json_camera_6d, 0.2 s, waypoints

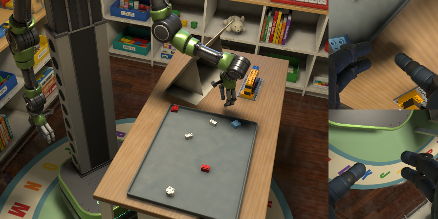R -577 143 1910, 27 87 41, 69 12 -71, 45, tips 0 -32 145, 12 30 147, -12 30 147. L 279 -42 1757, 0 76 64, -33 -61 72, 29, tips 0 24 146, 12 -23 147, -12 -23 146. Base. Camera 1989, 1 -76 -65
{"right": {"position": [-0.577, 0.143, 1.910], "rotation": [0.671, -0.478, 0.567, 0.689, 0.119, -0.715], "gripper": 0.045, "thumb": [0.000, -0.032, 0.145], "index": [0.012, 0.030, 0.147], "middle": [-0.012, 0.030, 0.147]}, "left": {"position": [0.279, -0.042, 1.757], "rotation": [-0.944, 0.213, -0.253, -0.331, -0.609, 0.721], "gripper": 0.029, "thumb": [0.000, 0.024, 0.146], "index": [0.012, -0.023, 0.147], "middle": [-0.012, -0.023, 0.146]}, "base": [0.000, 0.000, 0.000]}

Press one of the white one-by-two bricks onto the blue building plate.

{"right": {"position": [-0.577, 0.143, 1.910], "rotation": [0.671, -0.477, 0.568, 0.689, 0.117, -0.715], "gripper": 0.045, "thumb": [0.000, -0.032, 0.145], "index": [0.012, 0.031, 0.147], "middle": [-0.012, 0.031, 0.147]}, "left": {"position": [0.258, -0.016, 1.743], "rotation": [-0.998, -0.056, 0.039, 0.066, -0.654, 0.754], "gripper": 0.030, "thumb": [0.000, 0.024, 0.146], "index": [0.012, -0.024, 0.147], "middle": [-0.012, -0.023, 0.146]}, "base": [0.000, 0.000, 0.001]}
